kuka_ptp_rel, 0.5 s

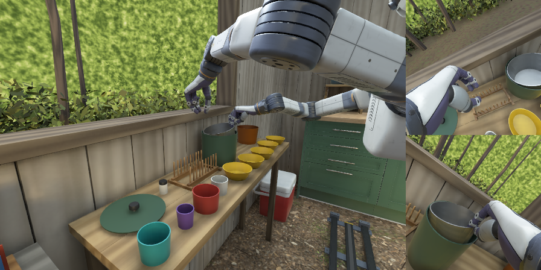R joints 65 35 -70 113 10 -73 73, 636 -73 185, 50 10 -86, 86 4 51, 0, tips 1 49 119, 21 44 123, 6 56 127, -10 43 56, -22 41 51. L joints 112 49 -101 95 86 -59 55, 638 193 284, 0 -26 -97, -100 0 0, 20, tips 15 -29 124, 24 -64 125, 6 -64 125, -10 -40 66, -21 -39 60. Torso joints 656. Base. Camera 226 785 362, 55 -80 -24, -82 -57 0

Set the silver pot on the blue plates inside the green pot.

R: PTP_REL {A1 3.87, A2 4.41, A3 -2.82, A4 -3.92, A5 16.47, A6 14.74, A7 -14.17}
R: SET_thumb({thumb_x 0.0, thumb_y 1.2, thumb_z -0.1})
R: SET_index({index_x -0.4, index_y -0.5, index_z -1.3})
L: PTP_REL {A1 0.01, A2 0.02, A3 0.05, A4 -0.17, A5 0.16, A6 -0.03, A7 -0.21}
SET_torso({t1 -1.0})
